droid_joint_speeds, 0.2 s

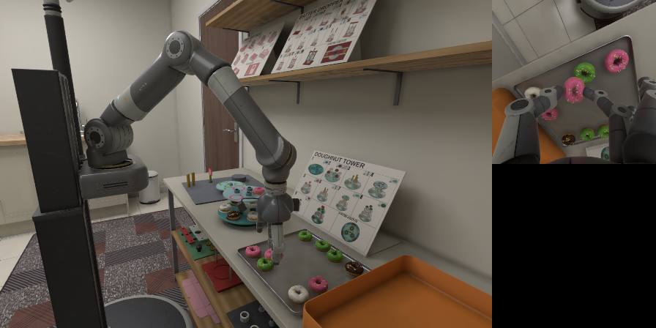R joints 41 45 -14 94 2 49 -138, 430 -461 836, 1 -1 -100, 44 90 0, 33, tips 0 -31 175, 30 115 164, 0 25 178, -30 114 165. Torso joints 740. Base. Camera 52 -991 1246, 46 85 -24, 88 -48 0

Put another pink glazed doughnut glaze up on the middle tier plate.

[-0.27, -0.42, 0.05, 0.50, -0.05, -0.10, -0.05, 0.79, 0.000, 0.000, 0.000, 0.000, 0.006, -0.004, 0.000, 0.006, 0.007, 0.000, 0.012, -0.011, 0.002, 0.000, 0.000, 0.00]
